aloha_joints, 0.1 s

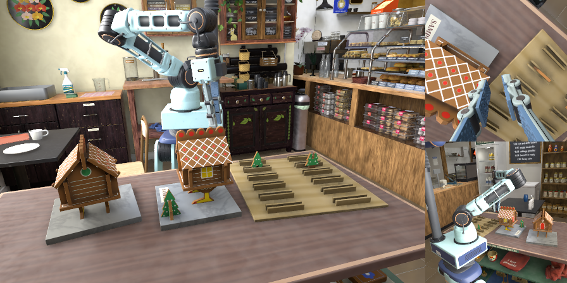R joints 46 60 97 108 -56 82 -1, 450 125 226, -1 9 -100, -90 44 5, 22. Torso joints 409. Base. Camera 1284 114 427, -95 0 -31, 1 100 -4
[0.806, 1.039, 1.686, 1.891, -0.979, 1.431, -0.022, 0.16, 0.409, 0.000, 0.000, 0.000]

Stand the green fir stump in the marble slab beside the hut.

[0.691, 1.050, 1.664, 1.904, -0.991, 1.391, -0.012, 0.16, 0.408, 0.000, 0.000, 0.000]
